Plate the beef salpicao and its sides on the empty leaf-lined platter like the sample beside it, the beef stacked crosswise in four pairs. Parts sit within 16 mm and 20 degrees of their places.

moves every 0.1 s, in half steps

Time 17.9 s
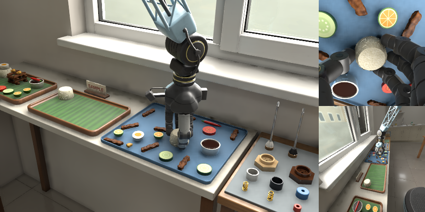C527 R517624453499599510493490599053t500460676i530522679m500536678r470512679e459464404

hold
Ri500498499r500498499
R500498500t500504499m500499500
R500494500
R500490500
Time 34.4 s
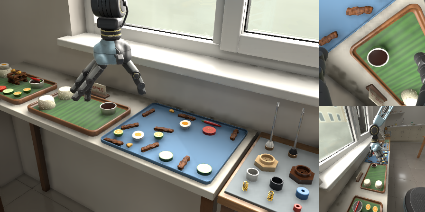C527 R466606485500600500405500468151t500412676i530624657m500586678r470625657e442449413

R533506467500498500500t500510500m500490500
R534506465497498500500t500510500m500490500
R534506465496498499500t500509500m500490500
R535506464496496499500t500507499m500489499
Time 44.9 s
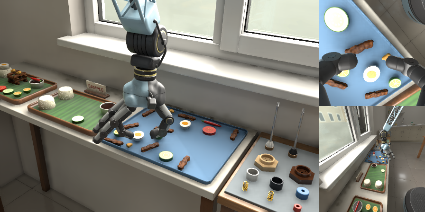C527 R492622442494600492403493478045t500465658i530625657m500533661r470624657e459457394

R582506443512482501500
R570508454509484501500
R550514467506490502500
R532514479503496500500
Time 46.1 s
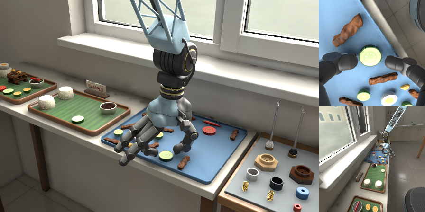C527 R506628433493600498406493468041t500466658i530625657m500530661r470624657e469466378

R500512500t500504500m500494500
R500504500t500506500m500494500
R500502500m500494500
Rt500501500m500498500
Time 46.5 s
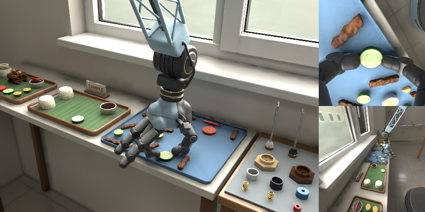C527 R506629433493600498406493468033t500470659i530625657m500525661r470624657e470467379

Rt500500499i500498502m500496498r500498502
Ri500494505r500495504
Rt500502498i500493506m500495498r500494505
Ri500492506m500496499r500493505
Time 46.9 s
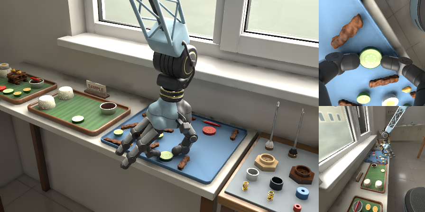C527 R506629433493600498406493468032t500469658i530620661m500524660r470620660e470467379

Ri500492506r500495504
Rt500502500i500493505m500497499r500495504
R500498500i500496503
R500496500t500501500i500499500m500498499r500497502
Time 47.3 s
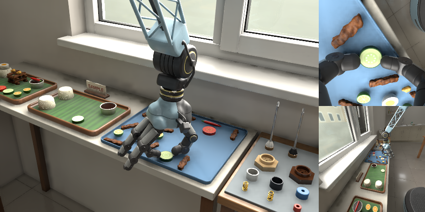C527 R506629433493600498406493468031t500470658i530612667m500524660r470614665e470467379

R500492500i500502499r500500501
R497488500i500503498r500501499
R488478506i500504498r500502499
R474470516i500502498r500504497
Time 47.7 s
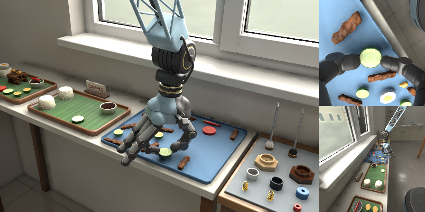C527 R505626434493600498406493468031t500470658i530616664m500524660r470613667e468465379

R449470535500502500500i500502498
R425478550500504500500i500502498r500507494
R407488559500506500500
R402492563500508500500
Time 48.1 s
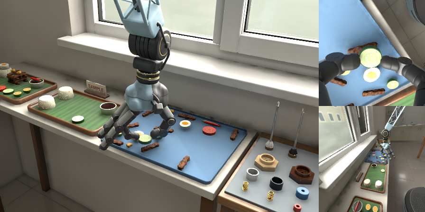C527 R491622443494600498405494470031t500470658i530618663m500524660r470617664e462458386

R402496563499508502500m500499500
R403496564499508502500r500505496
R402498563500508500500
R402498563502508501500m500498499
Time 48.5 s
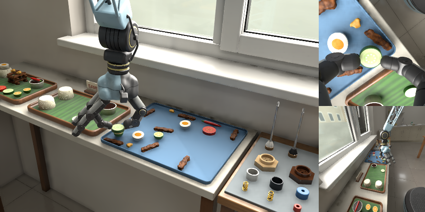C527 R470621456494600498403493477031t500470658i530618662m500524660r470619662e453453401

R402498563502508501500
R405498562499508502500
R402498563499508502500
R401496564502508501500e440490568
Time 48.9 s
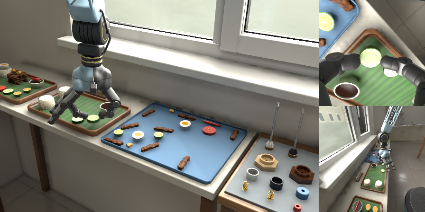C527 R447621471493600499402493484031t500470658i530618662m500524660r470621660e443451414

R402496563502508501500e437490565
R402498563500508500500e439494562
R405502562500508500500e441500559
R407504559500508500500e444504556
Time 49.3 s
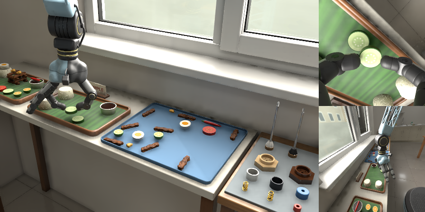C527 R427621484493600499401493490031t500470658i530618662m500524660r470621660e429449428

R417508552500508500500
R434514541
R460520526502502501500
R481520513
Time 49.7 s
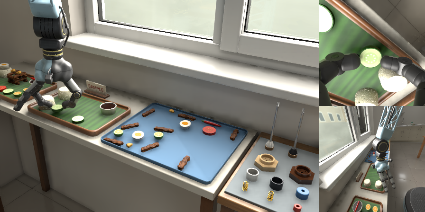C527 R414624492493600499400493493031t500470658i530618662m500524660r470621660e421452437

R495514504
R499506502
R500500500
hold
hold
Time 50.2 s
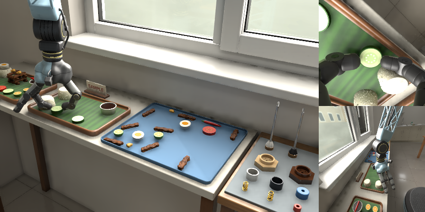C527 R414625492493600500401493493031t500470658i530618662m500524660r470621660e421453439

hold
R500504500500502500500m500499500
R500510500t500501500m500499500
R500510500t500499500m500501500
hold
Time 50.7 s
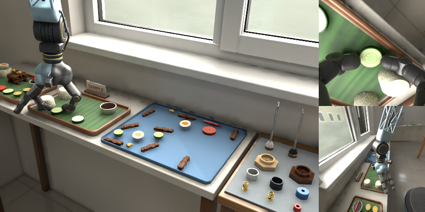C527 R414627492493600500400493494031t500470658i530618662m500524660r470621660e421454439

Rt500498500m500502500
R501496498t500496500i500502498m500505500r500501499
R509484494t500497500i500504497m500505500r500502498
R524472487498498499500t500499500i500505496r500503497
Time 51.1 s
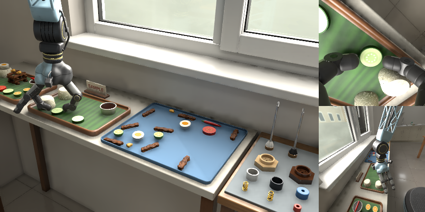C527 R415625492493600500400493494038t500467658i530620661m500528660r470621661e421453438

R548470473497496500500i500504496
R568480460497494500500i500503498r500505496
R582488453496492499500
R586494451493488500500
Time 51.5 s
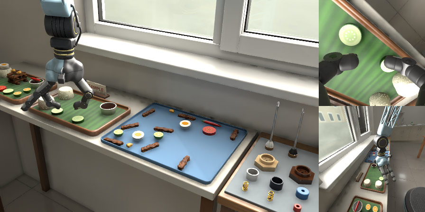C527 R428621484494600498401493489039t500467658i530625657m500530660r470623658e429450430

R588498452491486499500r500501499
R588500452491486499500
R586500451491488499500
R586500451492488497500
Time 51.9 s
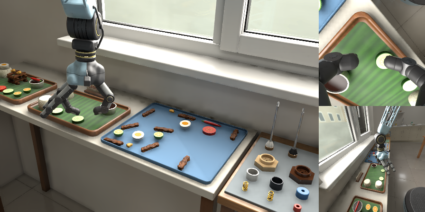C527 R446620474494599491402493480039t500467658i530625657m500530660r470625657e439452421

R586502451492486497500
R582502453492486497500
R574504457492488497500
R561506465492490497500
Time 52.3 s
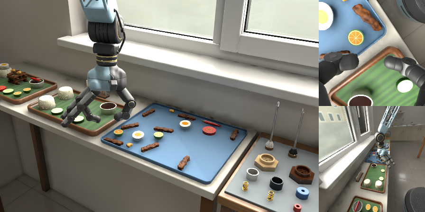C527 R463621464497599485405493471039t500467658i530625657m500530660r470625657e446455415

R545510475
R529514484497498498500
R513512492
R504504498
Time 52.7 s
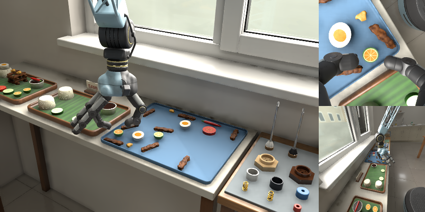C527 R470623460498599483405493468039t500467658i530625657m500530660r470625657e449457414

hold
R500498500
R499502502t500502500m500498500
R499514502t500506500m500495500
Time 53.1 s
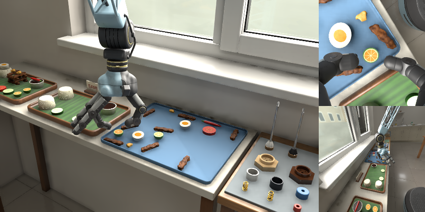C527 R470624460499599483405493468039t500467658i530625657m500529660r470625657e448457414

R500524500m500495500
R500524500m500495500
R500514500t500503500m500495500
R500506500t500502500m500495500
